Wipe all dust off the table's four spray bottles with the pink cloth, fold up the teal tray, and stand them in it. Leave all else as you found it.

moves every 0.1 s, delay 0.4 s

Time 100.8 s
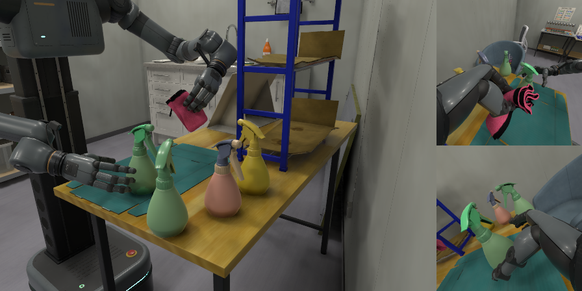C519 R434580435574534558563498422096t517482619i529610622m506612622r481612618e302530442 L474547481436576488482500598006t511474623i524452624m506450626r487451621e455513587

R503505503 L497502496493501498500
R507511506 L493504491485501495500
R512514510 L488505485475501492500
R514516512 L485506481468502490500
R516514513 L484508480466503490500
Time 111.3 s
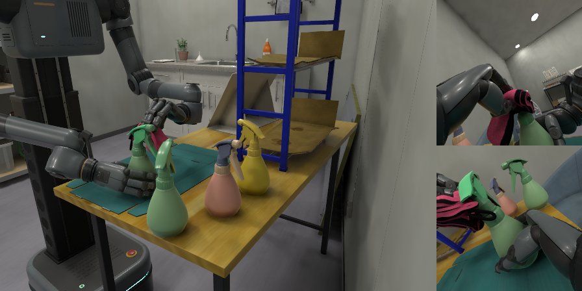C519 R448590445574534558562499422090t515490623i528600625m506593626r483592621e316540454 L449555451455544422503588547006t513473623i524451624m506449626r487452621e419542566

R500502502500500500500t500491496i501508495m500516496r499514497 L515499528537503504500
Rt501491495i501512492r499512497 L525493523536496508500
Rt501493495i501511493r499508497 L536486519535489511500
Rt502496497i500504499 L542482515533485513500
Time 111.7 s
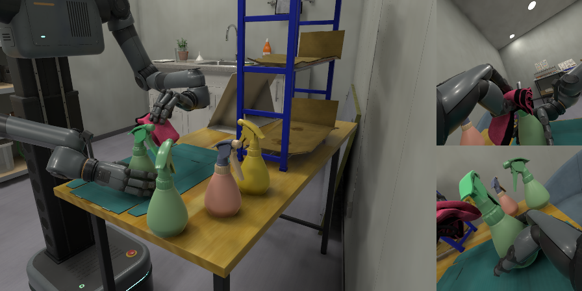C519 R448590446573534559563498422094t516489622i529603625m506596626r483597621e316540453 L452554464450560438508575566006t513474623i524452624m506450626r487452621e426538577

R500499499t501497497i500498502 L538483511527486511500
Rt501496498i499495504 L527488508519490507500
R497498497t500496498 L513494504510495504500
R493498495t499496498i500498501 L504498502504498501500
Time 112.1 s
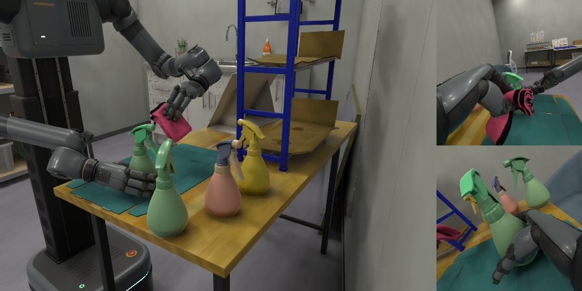C519 R448590447573534559563498422096t516479617i530614618m506611622r482611619e316540453 L461552476443578474499531595006t512474623i524453624m506450626r487452621e441527585

R488496491t500504503 L500500500
R484494487t500508505
R479491484t500508504
R477487483
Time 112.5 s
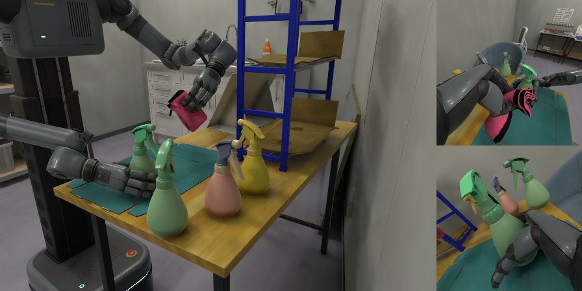C519 R447590446573535558563498422096t517474614i530612621m506612622r481612618e315539452 L473547480436576488482501598006t511474623i523453624m506450626r487451621e451519584

R479481483
R482478486
R490485493
hold
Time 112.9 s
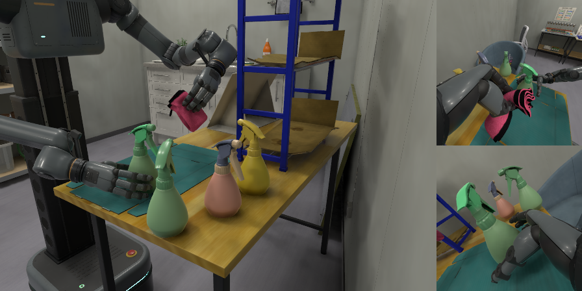C519 R440587440573535558563498422096t517481619i530611621m506612622r481612618e307534444 L473547480437577488482501598006t511474623i523453624m506450626r487451621e451519584

hold
hold
hold
R503504503 L496501496494500498500
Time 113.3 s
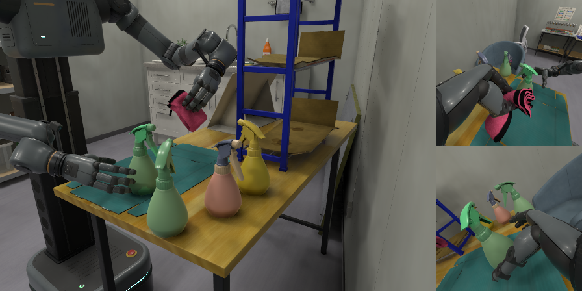C519 R433580435573535558563498422096t517482619i530611621m506612622r481612618e302531443 L473547480437577488482501598006t511474623i523453624m506450626r487451621e451519584

R508510506 L492503491485501495500
R512514509 L488505486476502493500
R515516511 L486506481469503491500
R517515513 L487508478465502490500
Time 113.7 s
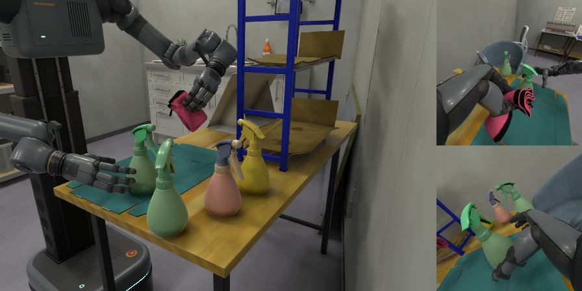C519 R434580435573534558563498422096t517482619i530611621m506612622r481612618e302531443 L473547480437577487482502598006t511474623i523453624m506450626r487451621e450520584

R517512513 L489509476465502489500
R517508513 L491509475465502489500
R516506513 L493509474466502490500
R513504510 L495509478472501492500
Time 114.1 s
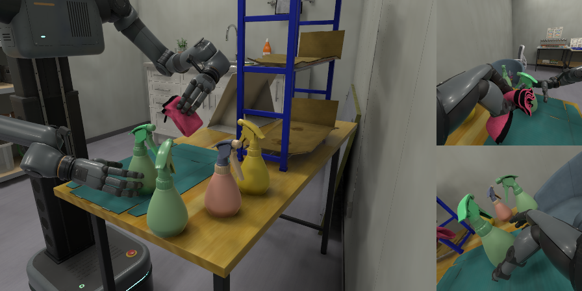C519 R438585438573534559563498422096t517482619i530611621m506612622r481612618e307533443 L469548473444575464486534593006t512473623i523453624m506449626r487451621e442527584

R510503507 L496506484480501494500
R505501504 L498503492489500496500
L499501497
hold
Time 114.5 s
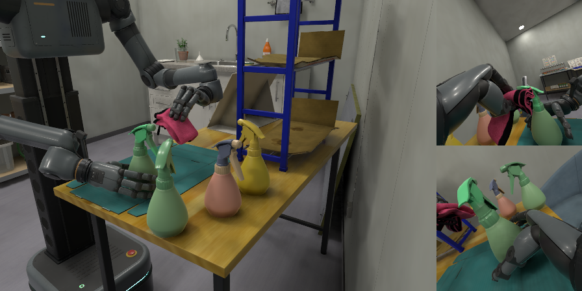C519 R447589445573534559563498422096t517482619i530611621m506612622r481612618e315539451 L465552460453552428499581559006t513473623i524452624m506449626r487451621e428539568

hold
hold
Rt500505503i499495503m500494503r500495503
Rt500511504i499490504m500489502r501490503
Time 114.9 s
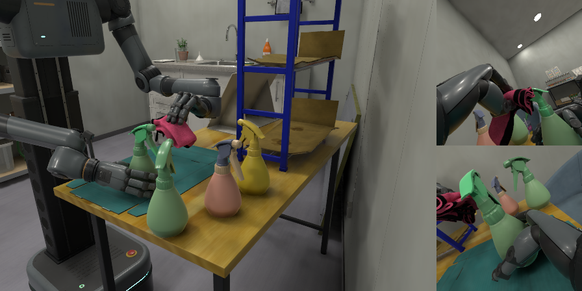C519 R448590446573534559563498422096t517482619i530611621m506612622r481612618e317540453 L465553457456543421503588547006t513473623i524452624m506449626r487451621e427539564

Rt500512504i499487504m500488502r501489502
Rt500511502i499489501m500489500r501490501
Rt500506501i499491500m500488500r501488500
R500500500t500491497i499489500m500488500r501487500
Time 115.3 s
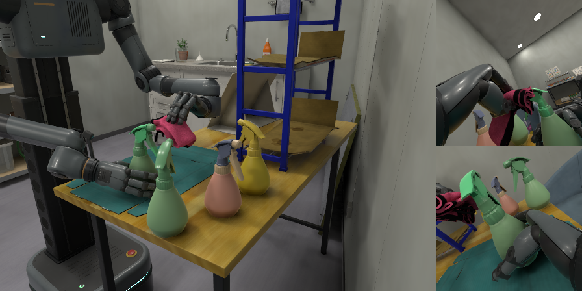C519 R448590446573534559563498422096t517482619i530611621m506611623r482611619e317540453 L465553457456544422503588547006t513473623i524452624m506449626r487451621e427539564

Ri499487500m500500501r501488500
Rt500511502i500497501m500500501r500496500
Rt501533504i500494501m500499500r500499500
Rt501543501i499488500m500490499r500496500
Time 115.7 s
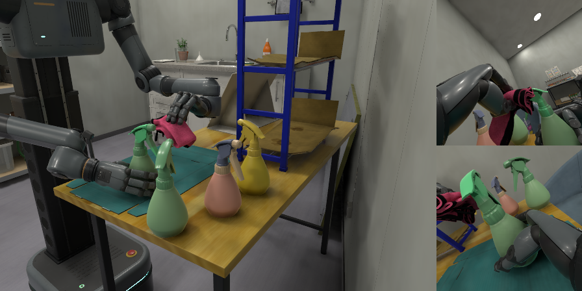C519 R448590446573534559563498422084t517495623i528595625m506596624r483597621e317540454 L465553457456544422503588547006t513473623i524452624m506449626r487451621e427539564

Rt501539498i499481498m500487498r501492500
Ri499480499m500486499
Ri499482499
hold
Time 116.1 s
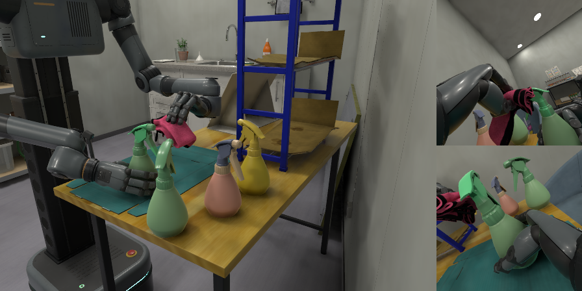C519 R448590446573534559563498422078t517497624i527588625m506595625r484590621e317540453 L465553457456544422503588547006t513473623i524452624m506449626r487451621e427539564

hold
R500501500 L493506488
R500502500 L487513477
L485514473
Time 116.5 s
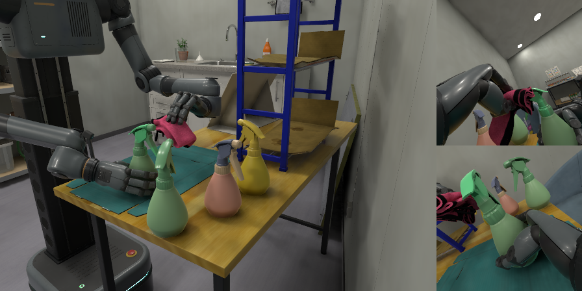C519 R448590446573534558563498422071t518502624i527586625m506594625r483591621e317540454 L465553457456544422503588547006t513473623i524452624m506449626r487451621e427539564

L487513476e504498488
L489510482e508497494
L493508488500500500500e505498495
L496504493
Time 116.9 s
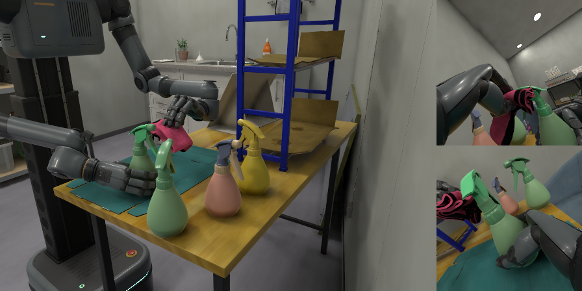C519 R448590446573534558563498422071t518502624i527586625m506594625r483591621e317540453 L461556451456544422503588547006t513473623i524452624m506449626r487451621e426540559

Rt499533498
hold
hold
L501501499
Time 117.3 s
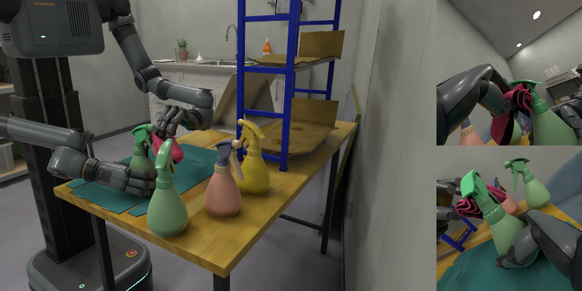C519 R448590446574534558563498422071t518502624i527586625m506594625r483591621e317540453 L457560444455543422503588547006t513473623i524452624m506449626r487451621e428539556

L506502495
L510502493
L502500498
L491499504
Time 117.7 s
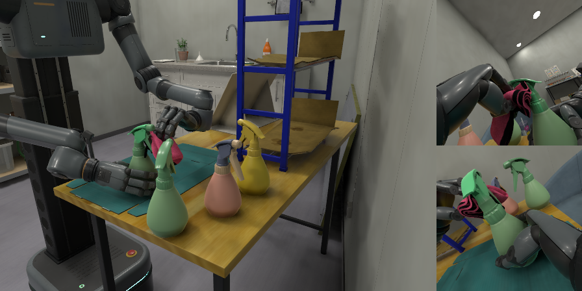C519 R448590446574534558562498422071t518502624i527586625m506594625r483591621e317540454 L457560443456543422503588547006t513473623i524452624m506449626r487451621e428539556

L497500501
L507501495
L502500497
R500502500t498532498 L492500503
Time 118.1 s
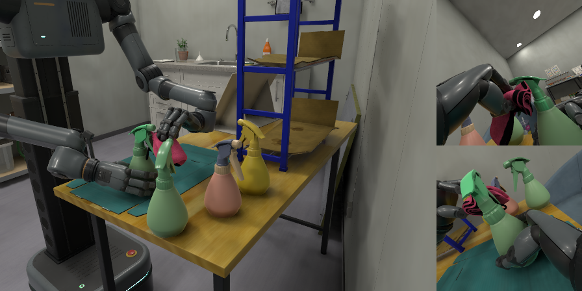C519 R449590446574534558563498422071t518502623i527586625m506594625r484590621e317540454 L459560442456543422503588547006t513473623i524452624m506449626r487451621e429538555

L497501501
L507503495
L503502496
L492500502
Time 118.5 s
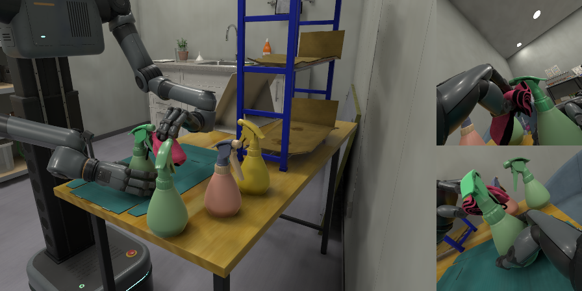C519 R448590446574534558563498422071t518502623i527586625m506594625r484590621e317540454 L459560442456543422503588547006t513473623i524452624m506449626r487451621e429538554

L491499505
hold
hold
hold
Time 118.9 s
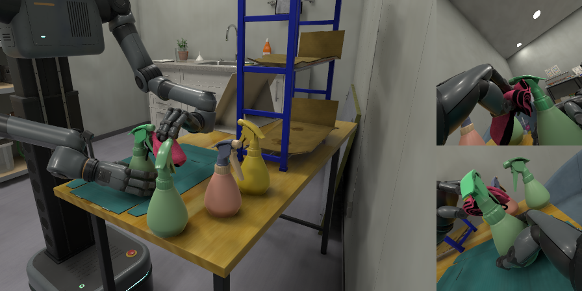C519 R448590446574534558563498422071t517502623i527585625m506594625r484590621e317540454 L459561442456543422503588547006t513473623i524452624m506449626r487451621e429538553

L503496506
L507492513
L509491516
L510489515
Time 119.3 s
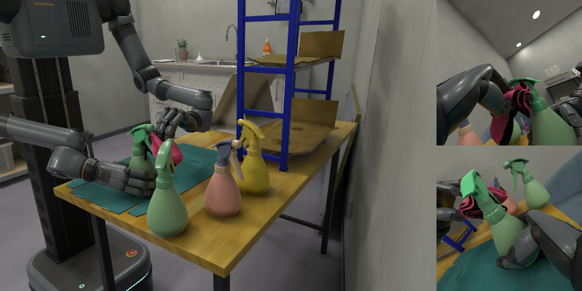C519 R448590446574534558563498422071t517502623i527585625m506594625r484590621e317540453 L457561443456544422503588547006t513473623i524452624m506449626r487451621e428539556

L508474509
L504462502
L497475493
L492497486
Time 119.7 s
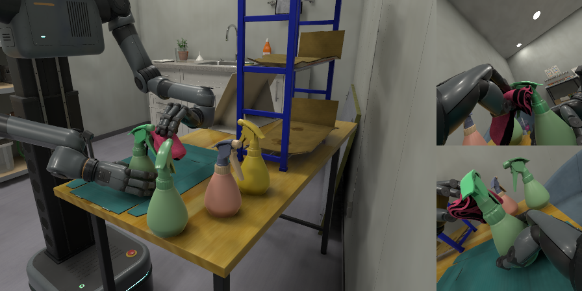C519 R448590446574534558563498422071t517502623i527585625m506594625r484590621e317540454 L459558447456544422503588547006t513473623i524452624m506449626r487451621e428539559

L491508483e500500490
L492509485
L495506491
hold
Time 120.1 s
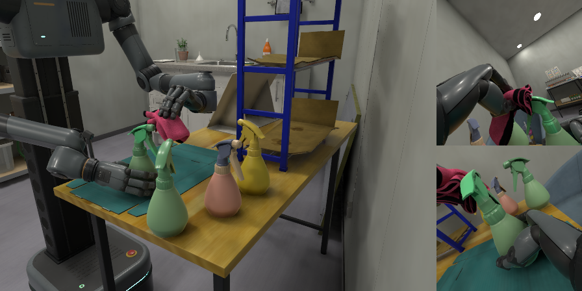C519 R448590446574534558563498422071t517502623i527585625m506594625r483591621e317540454 L460547448456544422503588548006t513473623i524452624m506449626r487451621e428539562

hold
hold
hold
hold
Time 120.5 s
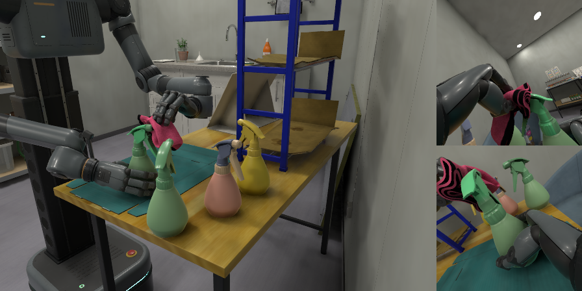C519 R448590446574534558562498422071t517502623i527585625m506594625r484591621e317540454 L458549443456543422503588547006t513473623i524452624m506449626r487451621e428539559

L503501497
L509501493
L507500495
L495500502
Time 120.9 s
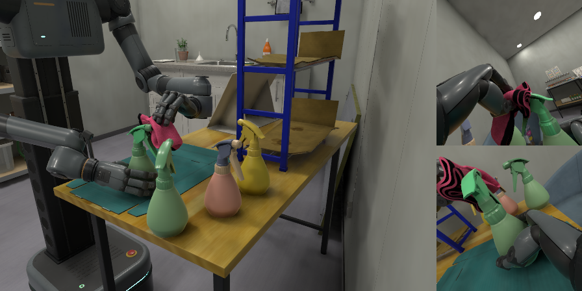C519 R448590446574534558562498422071t517502623i527585625m506594625r483590621e316540454 L458550443456543422503588547006t513473623i524452624m506449626r487451621e428539559

L493500503
L503501497
hold
L496501501
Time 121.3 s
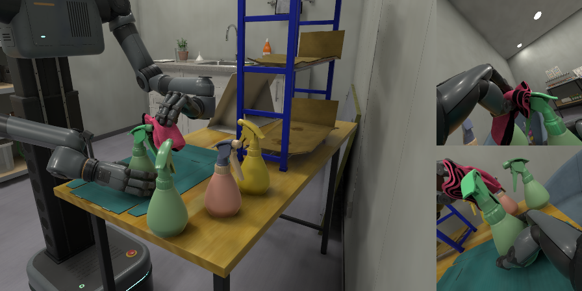C519 R448590446574534558562498422071t517502623i527585625m506594625r484590621e316540454 L460550442455543422503588547006t513473623i524452624m506449626r487451621e429538558

L493500503
L503501498
hold
L496501500
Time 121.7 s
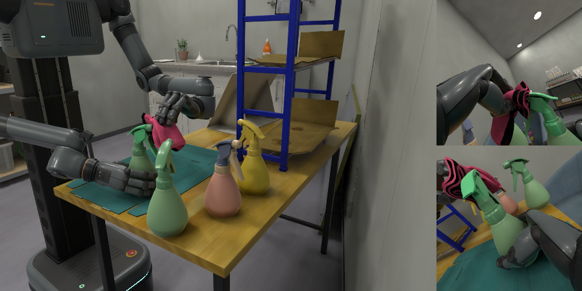C519 R448590446574534558563498422071t517502623i527585625m506594625r484590621e317540453 L460550442456543422503588547006t513473623i524452624m506449626r487451621e430538557

L491500504
L498501501
L504501496
hold
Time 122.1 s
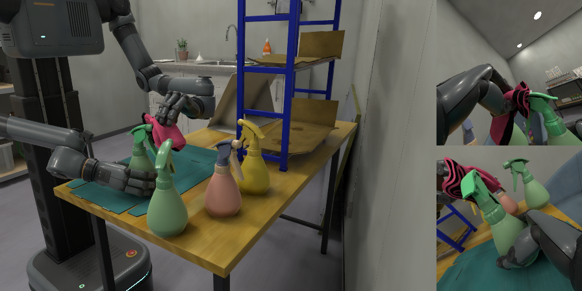C519 R448590446574534558563498422071t517502623i527585625m506594625r483591621e317540454 L460550442456543422503588547006t513473623i524452624m506449626r487451621e430538557

hold
hold
hold
R500500499500500500500
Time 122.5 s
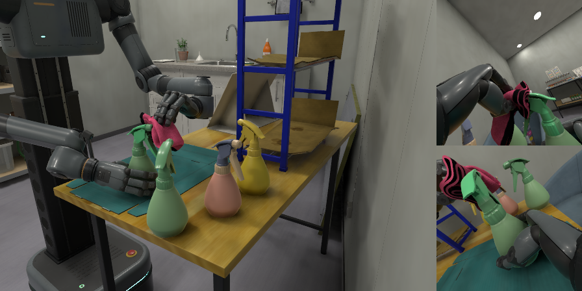C519 R448590446574534558563498422071t517502623i527585625m506594625r484590621e317540454 L459550442456543422503588547006t513473623i524452624m506449626r487451621e429538557

hold
hold
hold
R500500500500500500500
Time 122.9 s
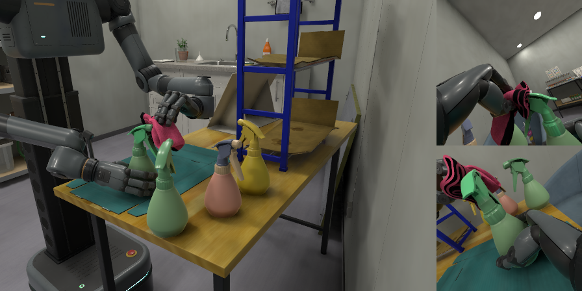C519 R448590446574534558562498422071t517502623i527585625m506594625r484590621e316540455 L459549442456543422503588547006t513473623i524452624m506449626r487451621e429538557

hold
hold
hold
R501502502500499499500t500527500i499486500m500489500r501492500 L505496508
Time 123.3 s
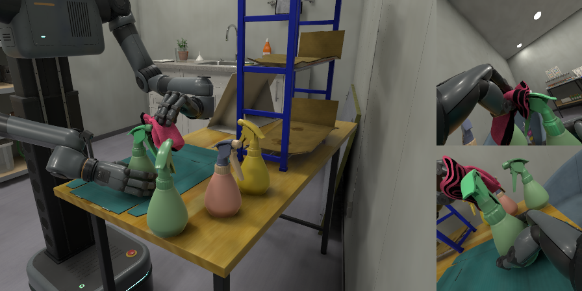C519 R448590445574535558562498422071t517502623i527585625m506594625r483591621e316540455 L459550442456543422503588547006t513473623i524452624m506449626r487451621e429538557

R501503503t500511501i500494500m500495500r500497500 L510491517501500500500
R500503503500499500500t499500500i500500501m500501500r500501500 L512489525506499501500
Rt499500500i500501500m500501500 L510489528513498502500
Rt499500500i500501500m500502500r500502500 L505493527523496504500
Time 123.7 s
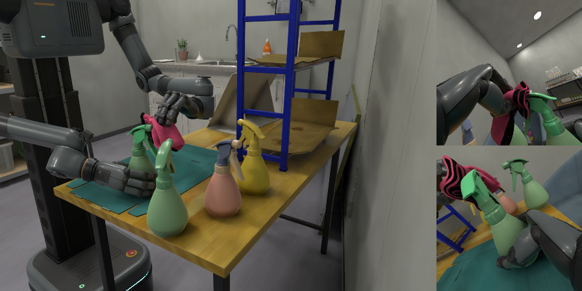C519 R448590445574535558562498422071t516503623i527585625m506594625r483591621e316540454 L459549442455543422503588547006t513473623i524452624m506449626r487451621e429538558

R500502502t499499500i500501500m500502500r500502500 L500497525531495506500
Rt499497500i500503500m500504500r500505500 L502500526535496508500
Rt499491500i501514500m500510500r499508500 L510500530536497511500
R501500501t500485497i501514499m500514497r499511500 L519500535535497514500
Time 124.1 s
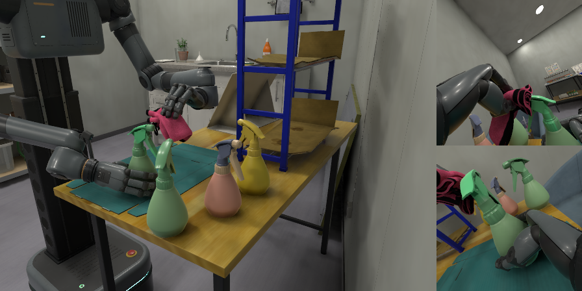C519 R448590446574534558563498422077t517499623i527589625m506596625r483592621e317540453 L463545453456554428500580560006t512473623i524452624m506449626r487451621e433536572

Rt500483494i502521493m500515494r499513497 L524500538534497515500
Rt501486494i502516493m500508496r499511497 L521500533528498513500
Rt501491495i502516492m500502499 L515500524520499510500
R497499498t500496498i500494503m500497502r500502500 L508500513511500505500
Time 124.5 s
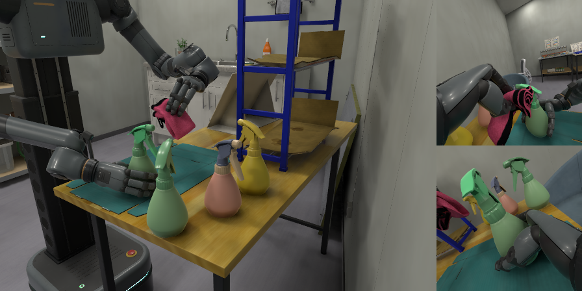C519 R448590446573534558563498422095t516491623i529601625m506604625r483599621e317540453 L465546466450577460488539591006t512473623i524453624m506450626r487451621e446524585

R493498495t500501500i499489504m500496501r500501500
R488496491t500498499i499493503m500499501
R483493487t500503500m500501500
R479490483t500504501
